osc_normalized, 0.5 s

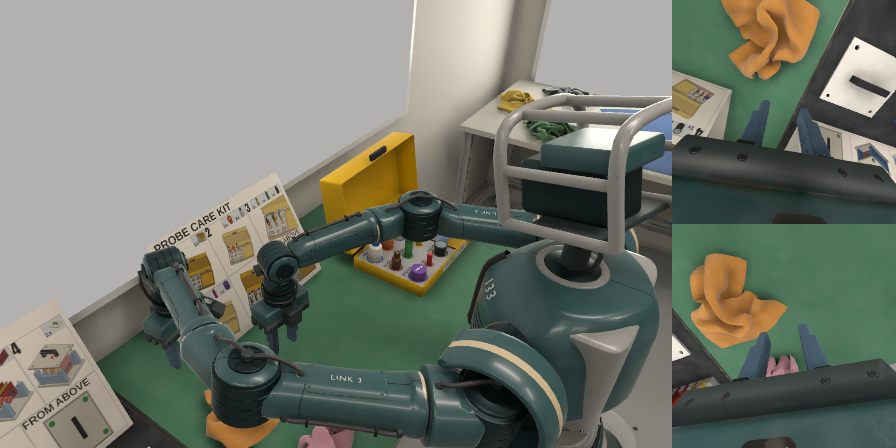R 490 138 940, 1 -1 -100, -13 -99 1, 37. L 591 303 984, 1 0 -100, -14 99 0, 36. Base. Camera -57 705 1753, 49 -67 -56, -81 -59 0

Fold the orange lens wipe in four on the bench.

[0.012, 0.046, -0.012, 0.001, -0.001, 0.015, 0.33, 0.007, -0.002, -0.003, 0.001, -0.001, -0.014, 0.34, 0.000, 0.000, 0.000]
